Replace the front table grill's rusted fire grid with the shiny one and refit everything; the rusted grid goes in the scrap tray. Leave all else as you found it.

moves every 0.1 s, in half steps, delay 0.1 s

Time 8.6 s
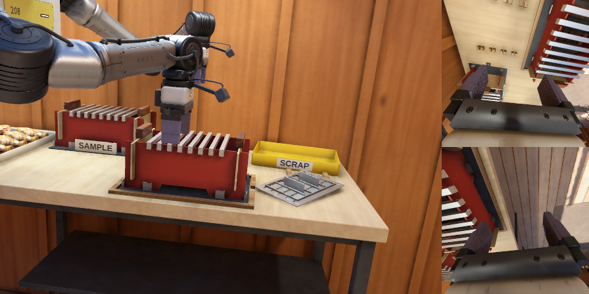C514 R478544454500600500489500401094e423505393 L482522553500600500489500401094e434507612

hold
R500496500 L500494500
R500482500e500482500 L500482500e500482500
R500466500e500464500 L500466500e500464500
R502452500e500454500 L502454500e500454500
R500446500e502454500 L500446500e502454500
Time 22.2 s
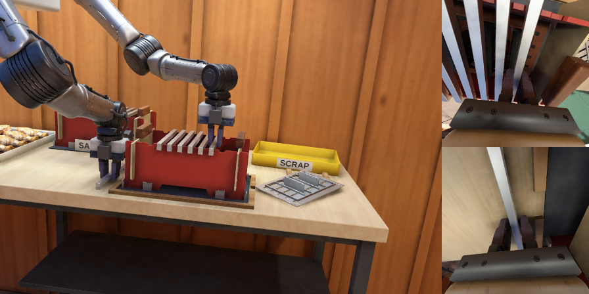C514 R426588504500600500599500489021e414512429 L500558500500600500599500489011e439503555

R510414500 L501434536
R518392499 L498440572e502498578
R526382501 L495466606e491502598
R534380501 L492490626e479506605
R546384501 L492504632e469506603
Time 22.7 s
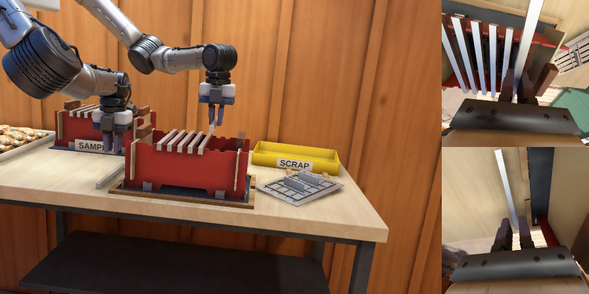C514 R431562504501600500599499489015e422503423 L499545517501600500599499489011e438503575

R560396500 L492508632e467502599
R588436500 L494518628e465498591
R612478499 L495534622e464498579
R618500499 L495568598e465504551
R608506499 L496598572e471512521
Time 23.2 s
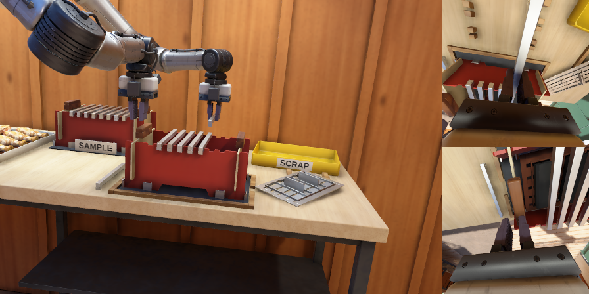C514 R453545504500600500599500489015e433493426 L497552551501600500599499489011e428504597

R574520498 L495612552
R538532499 L497608542
R512530500 L497588526
R502518500 L500562510
R500508500 L502536500
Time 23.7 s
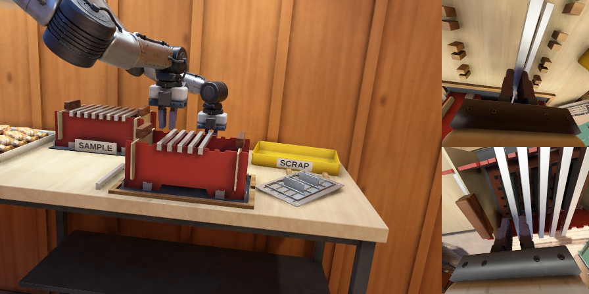C514 R466550504500600500599500489015e434492430 L496578562500600500599500489011e425508594

L500520500
L500508500
hold
R502500500
hold
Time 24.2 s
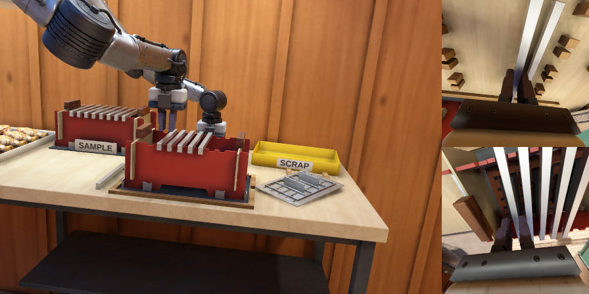C514 R466551504500600500599500489015e434492430 L496582562500600500599500489011e425509592

R500502500 L500500500
R500518502 L502514500
R500534502500500502500 L502528500
R500536500 L500528500
R500526500 L500520500
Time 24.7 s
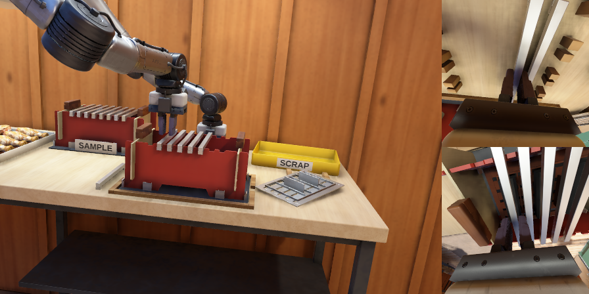C514 R466556504500600500599500489015e433495431 L496586562500600500599500489011e426509589

R500514500
L502502500
hold
R502500500500500500491 L500500498500500502511
hold
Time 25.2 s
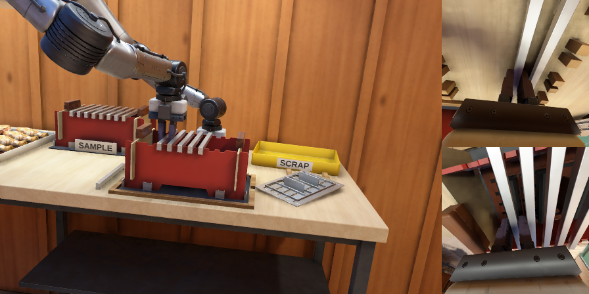C514 R466558504500600500599500489015e432495432 L497589563500600500599500489011e426509588

R500500500 L500500500
hold
hold
hold
hold
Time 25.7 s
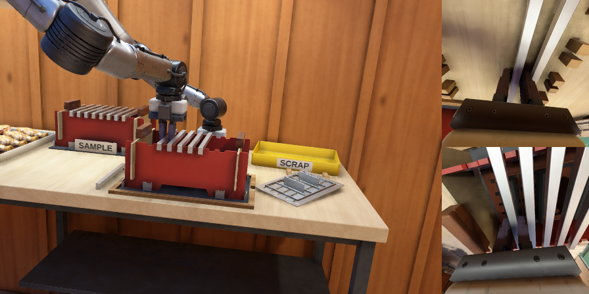C514 R466558504500600500599500489011e432495432 L497589562500600500599500489022e426509588

hold
R500476500 L500474500
R494450500 L500442494500500500494
R468428501e511476472 L501414472e499486534
R434426502e505484466 L498400442e507486520
R402452501e491504470 L494398418e514490498
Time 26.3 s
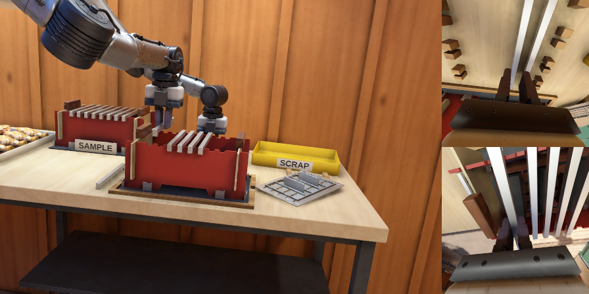C514 R459545504500600500599500489011e434492427 L496572556500600500599500489016e426507594

R382490503e475526479 L495406404e523494475
R384534505e462542487 L493418392e529494455
R398568503e456550497 L493428384
R416592502e452552501 L494446376
R428604502e450550505 L494462372
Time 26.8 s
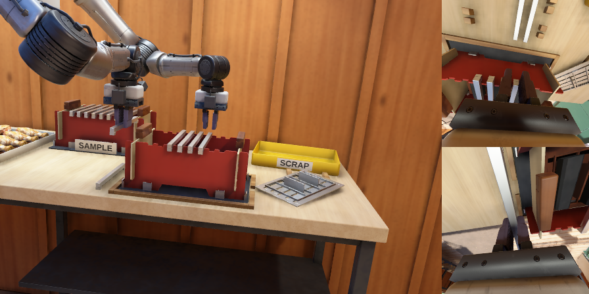C514 R432556505500600500599500489011e424502424 L495551528500600500599500489016e433506582

R436606502e452546507 L494472372
R442596502 L495478380
R460576503 L496498412
R480556501 L497518450
R496536502 L499522482
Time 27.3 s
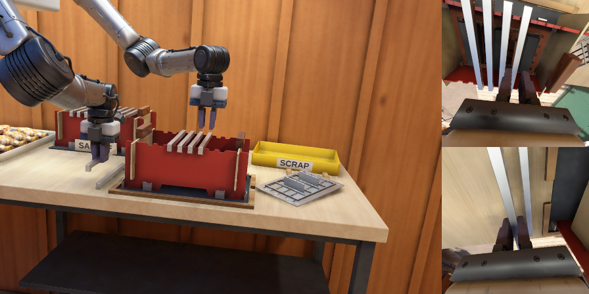C514 R419580505499600500599500489011e414512427 L493549501499600500599501489016e438505561

R500518500 L500516496
R500506500 L500510498
hold
hold
hold
R502514498 L500518500500500498500
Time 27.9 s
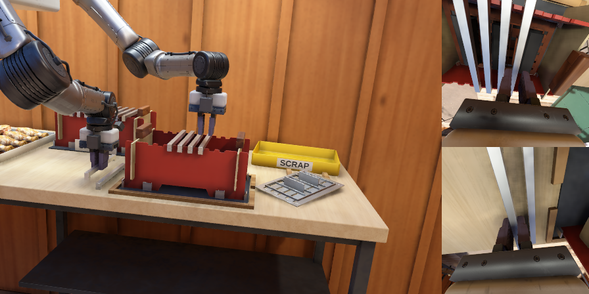C514 R419582506499600500599501489011e413513428 L493551500500600500599500489016e437505560

R502528496502500498500 L500534500500502498500
R498528498 L498536500
R500520498 L500526500
R502510500 L502514500
hold
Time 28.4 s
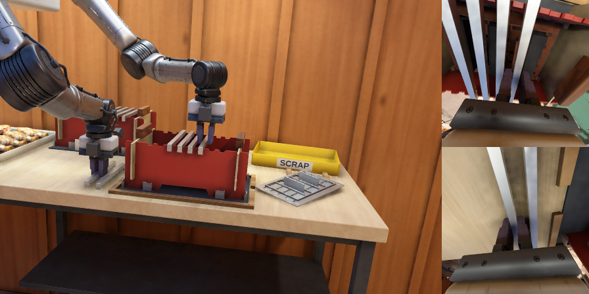C514 R419588505500600501599500489011e411514428 L493558500500600500599500488016e436507558

hold
R500500502500500500511 L500500500500500500490
hold
L500502500
hold
hold
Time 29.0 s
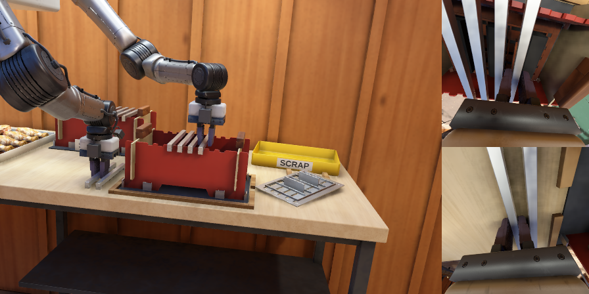C514 R419589505500600500599500489022e411514429 L493558500500600500599500488012e436507558

R500500498 L502500500
hold
hold
hold
R502474500 L502474500
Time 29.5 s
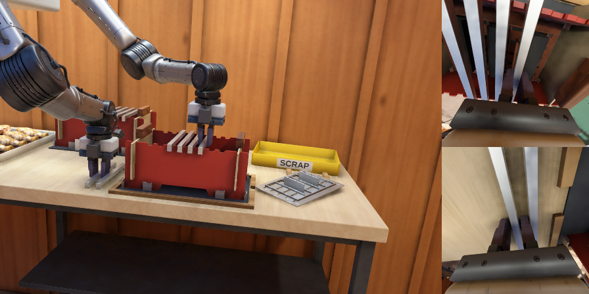C514 R419589505500600500599500489022e411514429 L493558500500600500599500488011e436507558

R506442500500500500494 L502448508
R524410499e537468481 L501436540e507492550
R542392499 L496444580e500496580
R558382502 L493466612e485502600
R564382500 L490488628e473504605
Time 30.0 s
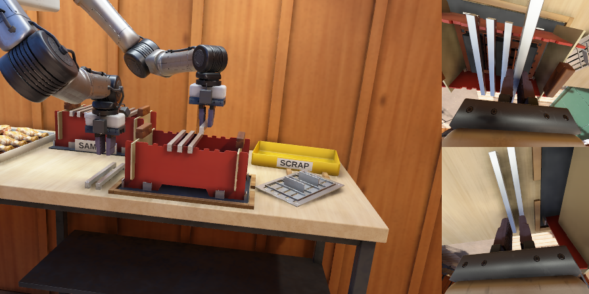C514 R427565505500600501599500489016e420506424 L492546515501600500599499488011e435506574

R578394496 L490500632e467500605
R594412497 L492504630e465494601
R614444495 L492516628e461492593
R626476496 L493536622e458492579
R628494496 L493570596e461502551
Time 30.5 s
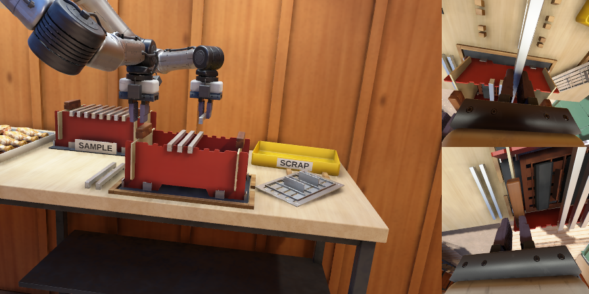C514 R453546504500600500599500489016e432493425 L490550549500600500599500488011e425505600

R620500495 L496600568e467512521
R588514494 L497612548e476518499
R550526497 L497608538e482518489
R520528501 L495590526e490516484
R504520500 L498564512
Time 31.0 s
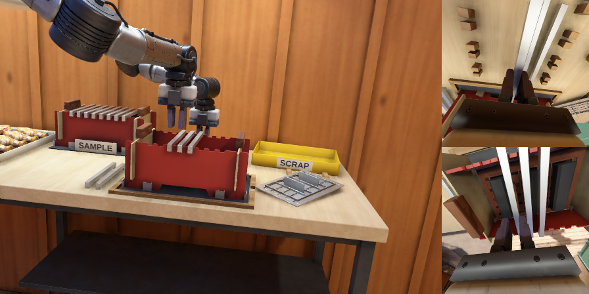C514 R473550503500600500599500489016e436490431 L489577563500600500599500488011e419509600

R500510500 L502538502
L502520498
L500508500
hold
L500498500
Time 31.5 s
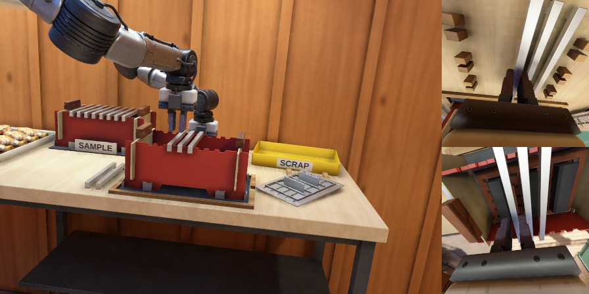C514 R473551503500600500599500489016e436490431 L489582563500600500599500488011e419510598

hold
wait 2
R502518500 L500514498500498500500
R502536500 L500528496
R498538500 L498530496500498500500
R500526500 L500520498
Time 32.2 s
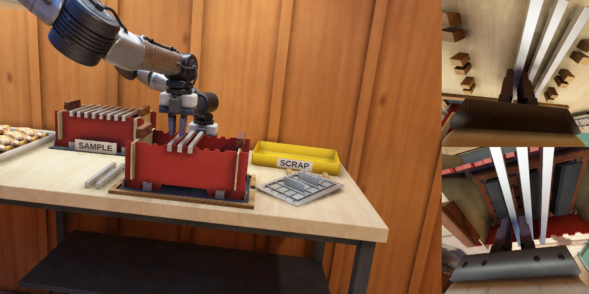C514 R473556503500600500599500489016e435492433 L489586563500600500599500489011e420511595

R502512500 L502510502
R500504500
hold
R500500500500500500490 L500500498500500500511
hold
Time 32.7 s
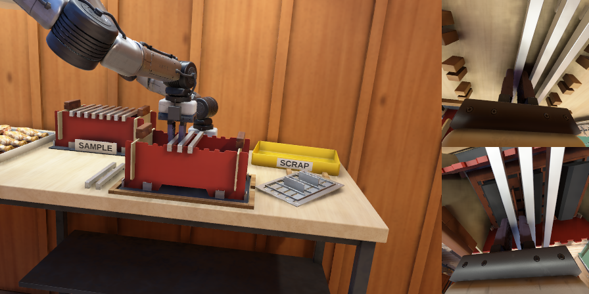C514 R473558503500600500599500489016e434493433 L489589563500600500599500489011e420512594

hold
R500502500 L500500500
hold
hold
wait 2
R500476500
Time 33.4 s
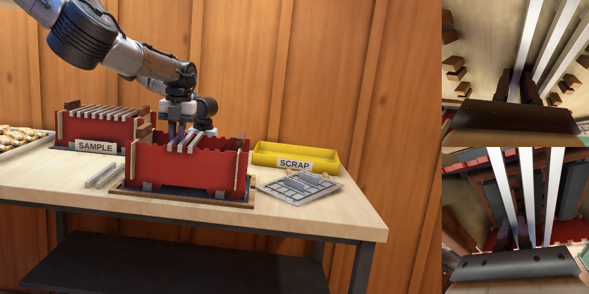C514 R473558503500600500599500489011e434493433 L489589563500600500599500489022e420512594

R496450500 L500496500
R470428501 L500472498
R434426504 L500444494500500500494
R400446505 L499418472
R382476505 L498400444e514484512
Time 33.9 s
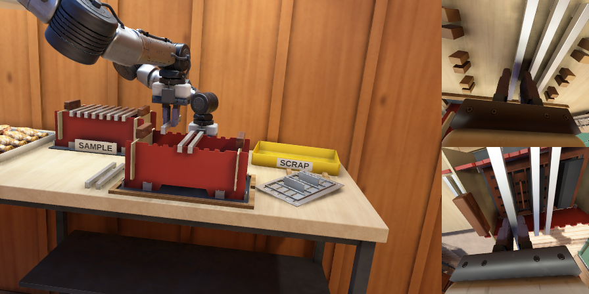C514 R463544504501600501599499489011e434491426 L489581562500600500599500489021e419510598

R374500504 L498396418
R378518505 L497404406
R394552505e464542499 L497416394
R410584503e460546503 L495428386
R418598504 L497446378
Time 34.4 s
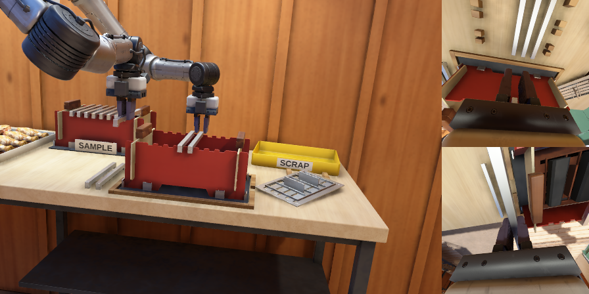C514 R433550505500600500599500488011e425501424 L488555538501600500599499489016e426509590

R418598504 L496462370
R422594502500498500500 L494472370e533496403
R430588502 L495478380e529492409
R454572503 L498498414e516494432
R476554501 L497518450
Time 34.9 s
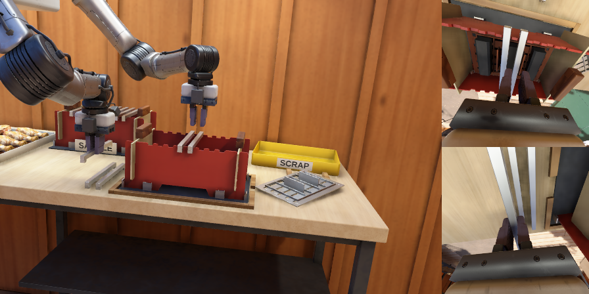C514 R413576506500600500599500489011e412513426 L487547506500600500599500489016e434508566

R492532502 L501522480
R500518502 L500518496
L500510500
R500500500
hold
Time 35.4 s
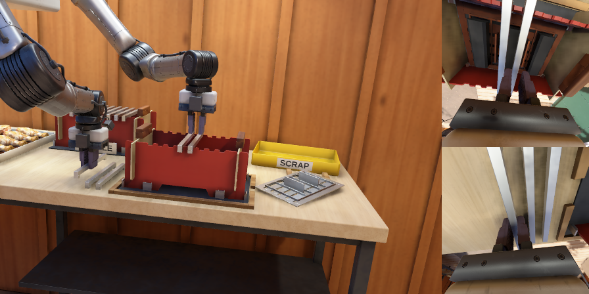C514 R411582506500600500599500489011e410514427 L486551501500600500599500489016e433509563

hold
R500514500 L500518502
R500528498500502502500 L500534502500502500500
R498530498 L498536502
R500520500 L500526500
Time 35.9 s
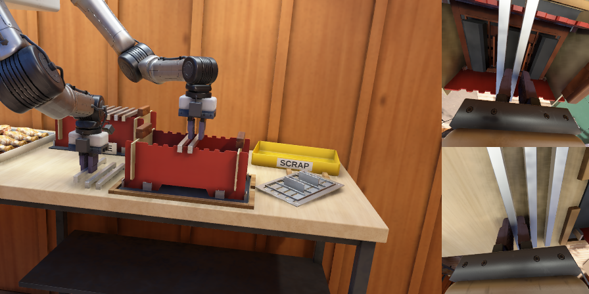C514 R411587506499600500599501488011e409515428 L486556502500600500599500488016e432510563

R500510500 L500514500
R500502500
L500500500
R500500500500500500511 L500500500500500500490
R500502500
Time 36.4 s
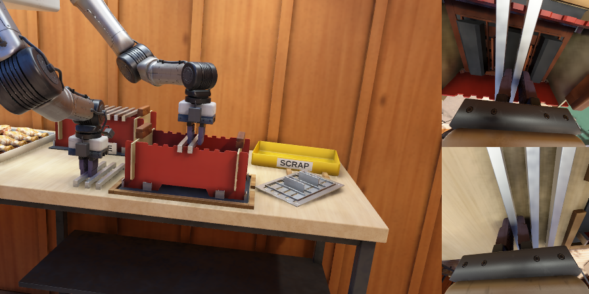C514 R411589506499600500599501489011e408516428 L486558502500600500599500488016e432510563

hold
L500502500
hold
hold
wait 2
R502474500 L502474500
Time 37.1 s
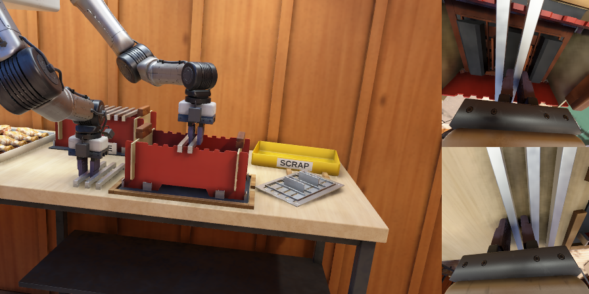C514 R411589506499600500599501488022e408516428 L486558502500600500599500488011e432510562

R506444500500500500494 L502446506
R530416499 L499424530
R554402498e550460485 L496424562e506490562
R570394498e558450488 L495454600e493494590
R580394498 L493488624e475498603
